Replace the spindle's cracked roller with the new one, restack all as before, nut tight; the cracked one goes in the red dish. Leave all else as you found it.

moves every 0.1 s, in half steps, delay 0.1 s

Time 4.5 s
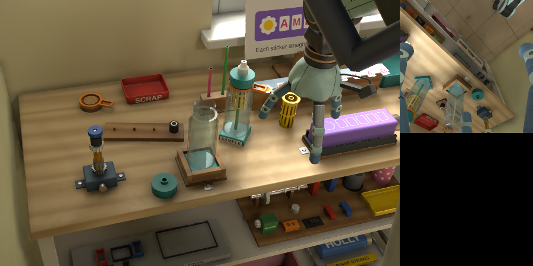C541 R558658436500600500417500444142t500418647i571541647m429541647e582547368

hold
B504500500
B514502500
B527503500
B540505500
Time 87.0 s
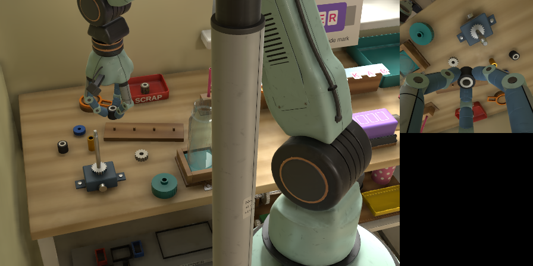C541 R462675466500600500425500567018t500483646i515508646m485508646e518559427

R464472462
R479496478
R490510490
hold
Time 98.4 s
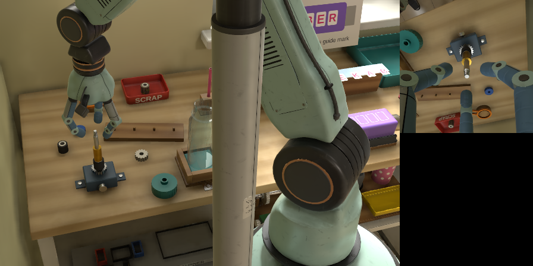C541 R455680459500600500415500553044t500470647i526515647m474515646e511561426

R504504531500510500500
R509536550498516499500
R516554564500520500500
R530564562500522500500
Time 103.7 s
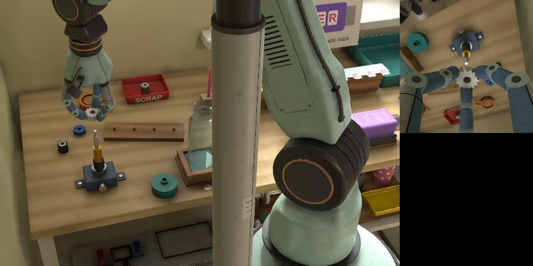C541 R455671459500600500420500560024t500481646i518510646m483510646e516558423

R502544501
R500540500
R500534500
R500532500
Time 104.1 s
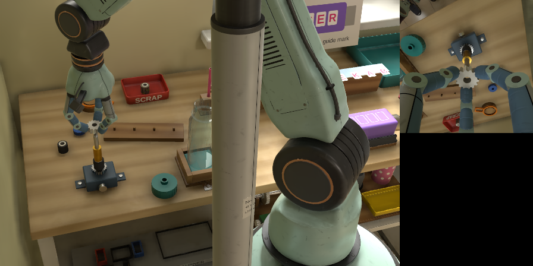C541 R455680458500600500420500560024t500481646i518510646m483510646e513560425

R500542500
R500552500
R500544500
R500530500
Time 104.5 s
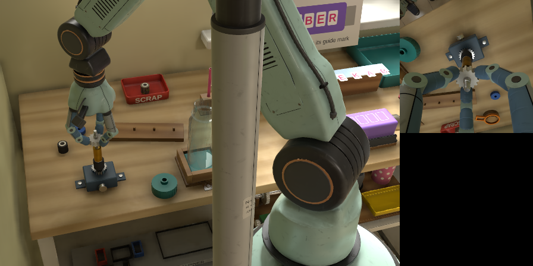C541 R455690459500600500420500560024t500481646i518510646m483510646e508564428

R500516500
hold
hold
R500498500t500507497i492496497m508495496
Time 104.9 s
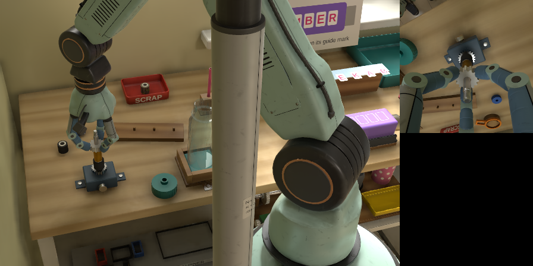C541 R455692459500600500420500560024t500481646i518510646m483510646e506566429

Rt500502499i497498499m503498499
Rt500499500i501501500m499501500
R500496500t500497500i503502500m497502500
R500478500t500495500i504502500m496502500
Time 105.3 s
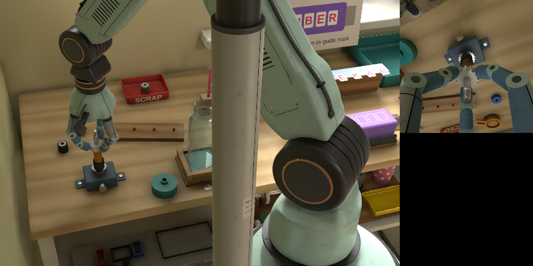C541 R455692459500600500420500560027t500480647i520511647m482511647e506566429

R500458500t500492500i506503500m494503500
R501440498t500495500i503502500m496502500
R500434503t500497500
R497456513
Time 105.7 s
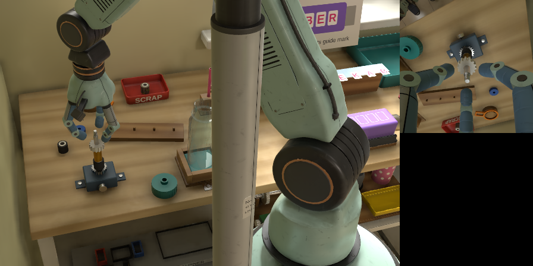C541 R455682459500600500420500560039t500473647i524514646m477513647e511562426

R493488528
R483522551
R474544569
R463558573
